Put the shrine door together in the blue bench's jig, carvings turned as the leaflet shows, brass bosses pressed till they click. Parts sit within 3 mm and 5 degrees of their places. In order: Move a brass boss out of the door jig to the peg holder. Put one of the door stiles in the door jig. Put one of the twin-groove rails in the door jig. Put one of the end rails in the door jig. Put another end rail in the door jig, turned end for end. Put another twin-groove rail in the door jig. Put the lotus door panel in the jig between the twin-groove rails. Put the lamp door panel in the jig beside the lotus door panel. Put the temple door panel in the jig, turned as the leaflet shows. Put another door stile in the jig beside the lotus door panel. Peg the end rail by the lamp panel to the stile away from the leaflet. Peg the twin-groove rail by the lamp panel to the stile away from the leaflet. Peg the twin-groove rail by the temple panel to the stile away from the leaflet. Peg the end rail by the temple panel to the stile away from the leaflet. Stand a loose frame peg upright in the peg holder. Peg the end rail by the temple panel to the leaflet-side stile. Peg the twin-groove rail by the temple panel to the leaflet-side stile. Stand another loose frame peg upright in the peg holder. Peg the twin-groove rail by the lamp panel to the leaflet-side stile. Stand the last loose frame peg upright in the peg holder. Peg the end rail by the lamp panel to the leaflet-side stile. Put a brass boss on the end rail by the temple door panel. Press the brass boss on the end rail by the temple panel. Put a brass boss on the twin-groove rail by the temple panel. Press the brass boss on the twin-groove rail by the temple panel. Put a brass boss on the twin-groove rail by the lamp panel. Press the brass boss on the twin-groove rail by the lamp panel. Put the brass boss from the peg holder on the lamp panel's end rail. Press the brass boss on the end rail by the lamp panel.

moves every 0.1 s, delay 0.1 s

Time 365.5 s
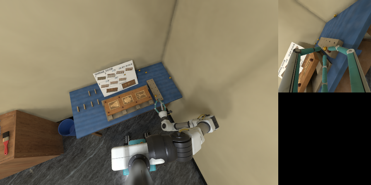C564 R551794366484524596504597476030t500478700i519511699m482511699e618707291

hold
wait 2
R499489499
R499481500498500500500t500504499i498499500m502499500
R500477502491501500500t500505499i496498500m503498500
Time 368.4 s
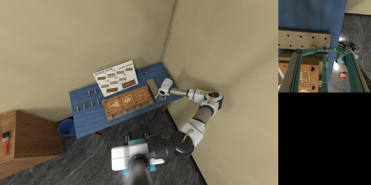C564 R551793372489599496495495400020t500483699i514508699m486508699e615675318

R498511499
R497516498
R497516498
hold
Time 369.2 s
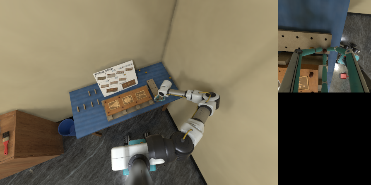C564 R550799372489599496495495400020t500484699i514508699m486508699e613678319

Rt500504500m504498500
R499499499t500504500i496498500m504498500
Rt500504500i496498500m504498500
Rt500502500i497498499m503498499
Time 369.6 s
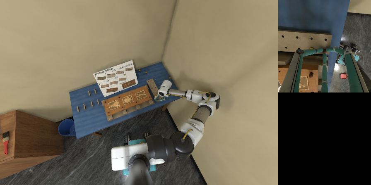C564 R550799372489599496495495400012t500488700i511506700m489506700e613678319

Rt500506497i491494496m510494496
Rt500511495i484491493m516491492
Rt500513495i483490493m517490492
hold
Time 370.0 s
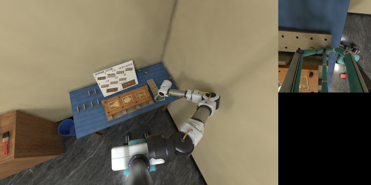C564 R550799372489599496495495400009t500489698i510505699m491506699e613678319

hold
R499488499i484491493
R497477498
R486468492
R473466483
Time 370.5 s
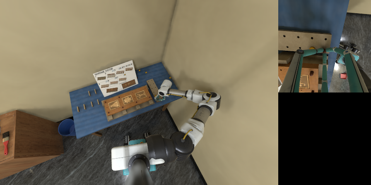C564 R550795372489599496495495400009t500489699i510505699m491506699e614675318

R458466476
R450467473e493493509
R443470477e484495517
R438473485e476497523
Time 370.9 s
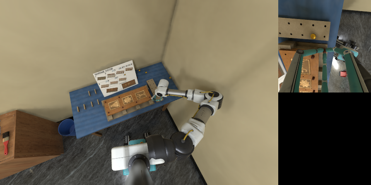C564 R539785366489599496495496400009t500489699i510505699m491506699e614674320

R436480499e465500530
R436485514
R438491526
R440495534
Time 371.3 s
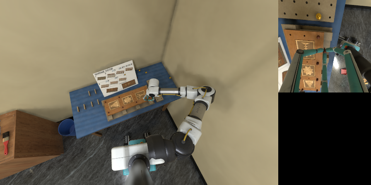C564 R515777365489599496495495400009t500489699i510505699m491506699e598674332

R441497537
R442498539
R444500538
R448502535
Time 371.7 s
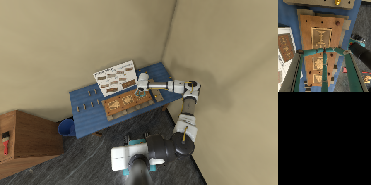C564 R496777378489599495495495400009t500489699i510505699m491506699e578676341

R458505527
R470508519
R483506509
Ri483492493m516490493
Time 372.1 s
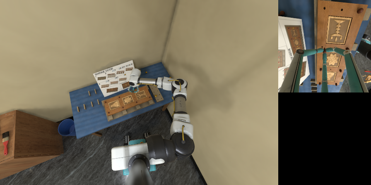C564 R483779387489599495495494400009t500489699i510505699m491506699e564679344

R498500500
hold
hold
hold
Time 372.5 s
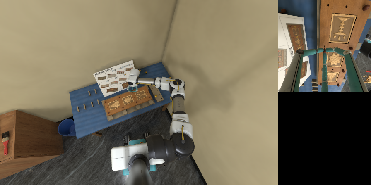C564 R482780388489599496495495400009t500489698i509506699m490505699e564679344

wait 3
R499503500500500498500e492498502
R499507500500500496500
R498509500500500496500
R499508499
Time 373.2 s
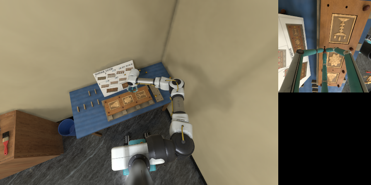C564 R481781388491600496495495400009t500489698i509506699m490505699e561679345

R499507499
R499506498
R499504498
hold
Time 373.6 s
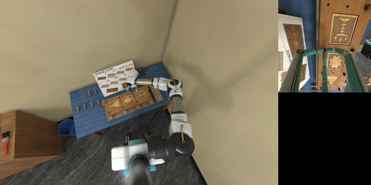C564 R482784388493600495495495400009t500489698i509506699m490505699e560680344

hold
hold
R500504499
R500508499
R499512499
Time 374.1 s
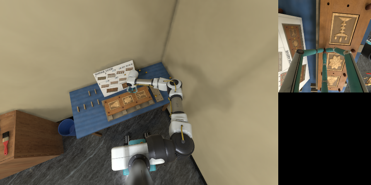C564 R482785388493600496495495400009t500489698i509506699m490505699e560681344

R499511499
R499508499
hold
hold
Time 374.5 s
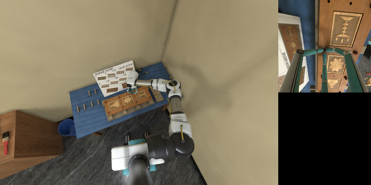C564 R482789388493600495495495400009t500489698i509506699m490505699e559683344

hold
Rt500506498i491495497m508495497
Rt500499500i500500501m500500501
Ri501500500m499500500
Rt500499500i502501500m499501500
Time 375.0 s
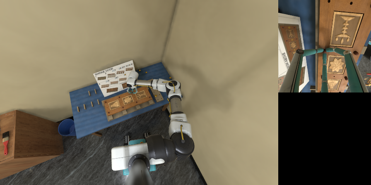C564 R482789388492600496495495400012t500488699i510506699m489506700e559683344

Rt500498500i502501500m499501499
Ri502501500
Rt500498500m499500500
Ri503501500
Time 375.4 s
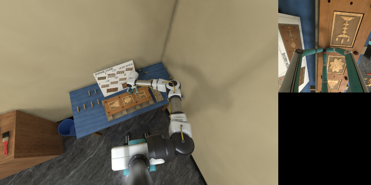C564 R482789388493600496495495400014t500486699i511507699m488507699e559683344

R499495499
R500487499i503501501
R501478497t500496500i505503501m496503500
R503471493t500496501
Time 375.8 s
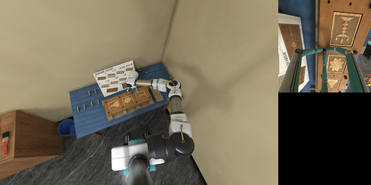C564 R482786388493600496495495400019t500484699i515508699m486508699e560681344

R507473482
R512480469t500498501e529488498
R514489463t500499500e530492496
R513495466
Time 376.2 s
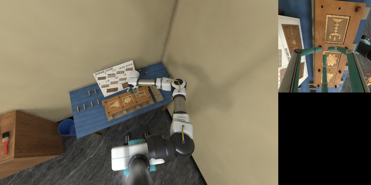C564 R486779380493600496495496400027t500480700i517510700m483510699e569677344

R508498477
R503499488
hold
hold
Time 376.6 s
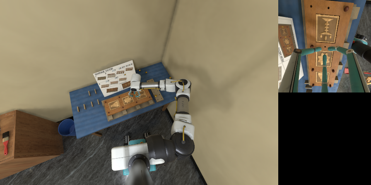C564 R488779375493600496495495400027t500480699i517510700m483510699e573677343

R499499498
hold
B500500501
B504500508
B511500521
B518500536
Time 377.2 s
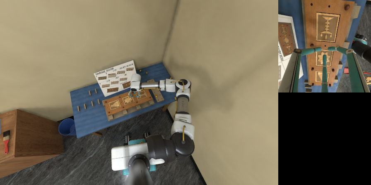C564 R487778375492600496495496400027t500480699i517510700m483510699e572677344

B524500549
B530500560
B534501568
B536501572
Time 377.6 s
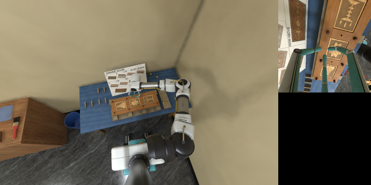C564 R487779375492600496495495400027t500480699i517510700m483510699e571677343

B536501572
B534501568
B531501562
B526500553
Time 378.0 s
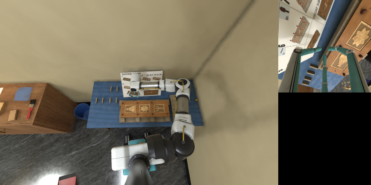C564 R487779374493600495495495400027t500480699i517510700m483510699e572677342

B520499540
B513499526
hold
hold
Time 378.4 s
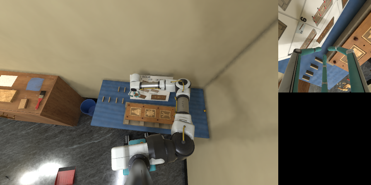C565 R488779374493600495495495400027t500480699i517510700m483510699e573677342

hold
hold
hold
hold
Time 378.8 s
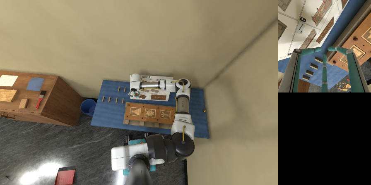C564 R488779374493600496495495400027t500480699i517510700m483510699e573677343

hold
hold
hold
R509499499499506500500
R522499498498514499500
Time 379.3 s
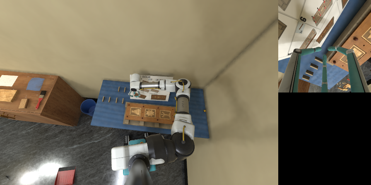C564 R488779374493600496494495400027t500480699i517510700m483510699e573677343

R539499497497524499500
R551499496496532498500
R560499496495537498500
R563499495494539498500e550494477
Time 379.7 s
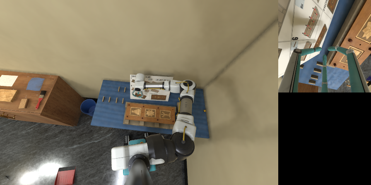C564 R501779374492600494466492406027t500480699i517510700m483510699e587677338

R563499495494540498500
R563499496494540498500
R563499496495540498500
R563499496495540498500
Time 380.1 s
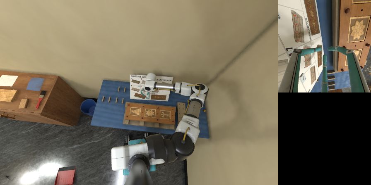C564 R523779373491599491427487433027t500480699i517510700m483510699e603675329

R563499495494540498500
R563499495494540498500e536490470
R564499496494540498500
R564498496494540497500
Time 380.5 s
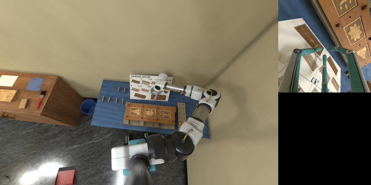C564 R541779372489599490406486469027t500480699i517510700m483510699e613673321

R564498496495540497500
R563499495495540498500
R562500496495540498500
R560500498494539498500
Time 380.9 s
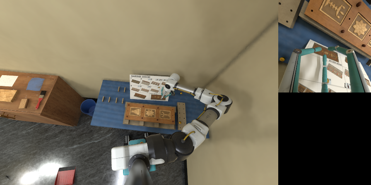C564 R566779371486598490403488523027t500480699i517510700m483510699e625669308

R558502503494539498500
R555505509494539498500e507495490
R552509517495539498500
R550512525495540498500
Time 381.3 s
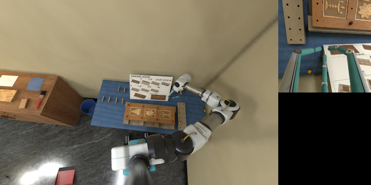C564 R585780373483598490424494565027t500480699i517510700m483510699e628668303

R544517529495540497500
R537521530495539497500
R528526526496535498500
R520530521496531498500
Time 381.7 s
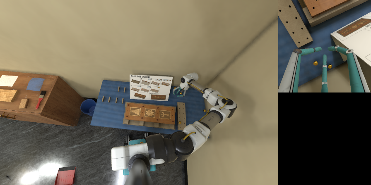C564 R599785382481598492457499590027t500480699i517510700m483510700e625671307

R511529513497524498500
R503526506498517498500
R499517501500510499500
hold
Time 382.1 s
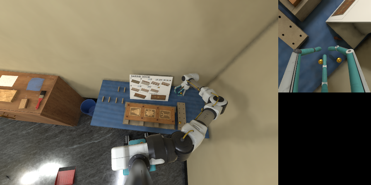C564 R604797388481598493489505599027t500480699i517510700m483510699e618678313

hold
hold
hold
hold
hold
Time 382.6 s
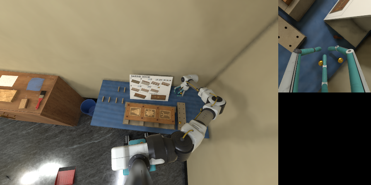C564 R604798388481598494491504600027t500480699i517510700m483510699e618678313

R491499499
R482500500
R474501501e492501509
R470502501
R468502502500500499500
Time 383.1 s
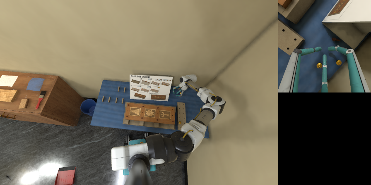C564 R598799389481598494491504600027t500480699i517510700m483510699e617678314

R469503501
R473503501500499500500
R478505500501497500500
R485507499501496500500
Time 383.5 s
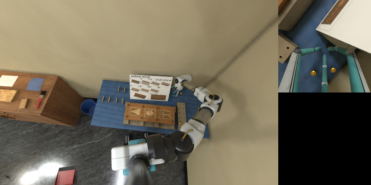C564 R589801389481598494490504599027t500480699i517510700m483510699e614679317

R491509498501494500500
R495510498501494500500
R496510498501494501500
hold
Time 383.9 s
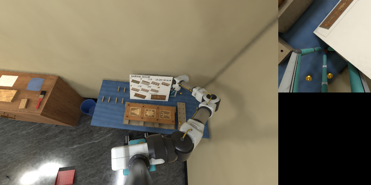C564 R586804389481598494484503599027t500480699i517510700m483510699e612682318

R499502499501498500500
hold
Rt500503500i497498500m501499501
Rt500502500i497498499m502499500
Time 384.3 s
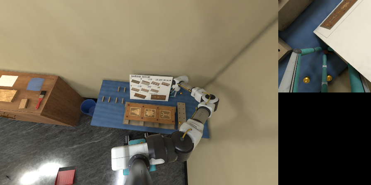C564 R586806390481598494481502598026t500480699i517510700m484509699e612682318

Rt500502500i497498499
Rt500502499i497498499m503499499
R499499498i498499500m502499500
hold
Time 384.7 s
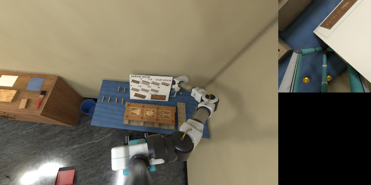C564 R585806389481598494481502598018t500484699i513508699m487508698e612682318

hold
hold
hold
R503499499
R508499499
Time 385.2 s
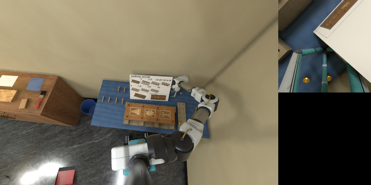C564 R586806389481598494481502598017t500484698i513508699m487507699e612682318

R511498500t500499501i501501501m498501501
R512498500
R512499500m497502501
R512499499500499500500
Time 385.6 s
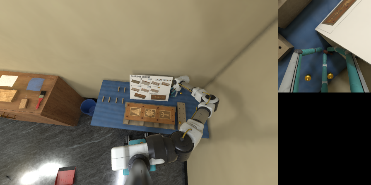C564 R589806390481598494481502598019t500483699i514508700m487508699e612683317

R511499499501497498500m497501501
R511499499502495495500m496501501
R510500499503493492500
R509500499504491491500m495501502
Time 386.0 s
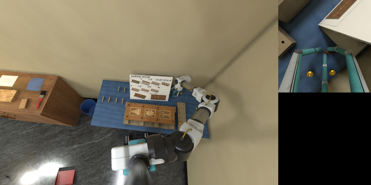C564 R594806390484599495478502597019t500483699i514509700m487508699e613682317

R509500499504490491500e501496501
R510500500504490491500
R509500500503491492500m495501502
R507500499503493493500m495501502
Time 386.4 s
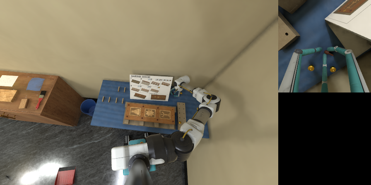C564 R598806391495600498467500594020t500483699i514509700m487508699e614680317

R504500499
R502500499501498498500
Ri500500499m495501501
Rt500503500i497498499m501499500
